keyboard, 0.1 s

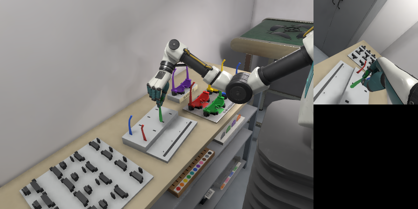R -33 531 777, -13 97 -20, -54 -24 -80, 0, tips 15 39 124, 16 54 126, 6 44 68, -10 40 60, -21 39 55. Base. Camera 697, -5 56 82, 100 9 0

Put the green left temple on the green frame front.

> d24 w13 e1
